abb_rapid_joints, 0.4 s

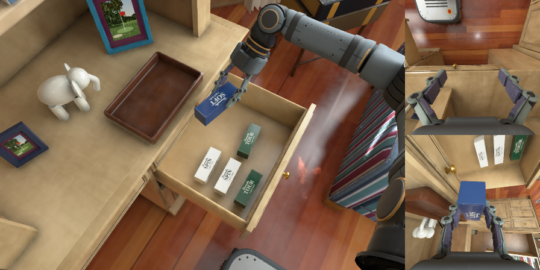R joints -2 73 83 109 -78 -85, 463 -438 371, 22 56 -80, -95 30 -5, 44. L joints -2 134 119 129 -68 22, 402 336 552, 0 0 -100, 0 100 0, 106. Torso joints 589. Camera 274 -25 1029, 24 -37 -90, -85 -52 -1
T_ROB_R: MoveAbsJ [-2.2,72.5,83.3,109.2,-77.7,-85.4], vmax, fine, tool0;
T_ROB_R: g_MoveTo 44.2;
T_ROB_L: MoveAbsJ [-2.1,133.7,119.1,129.0,-68.5,22.2], vmax, fine, tool0;
T_ROB_L: g_MoveTo 106.0;
Set_torso [588.5];

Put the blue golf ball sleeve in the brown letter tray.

T_ROB_R: MoveAbsJ [25.6,53.8,77.6,86.8,-97.9,-75.7], vmax, fine, tool0;
T_ROB_R: g_MoveTo 35.1;
T_ROB_L: MoveAbsJ [-2.2,133.8,119.0,129.1,-68.4,22.1], vmax, fine, tool0;
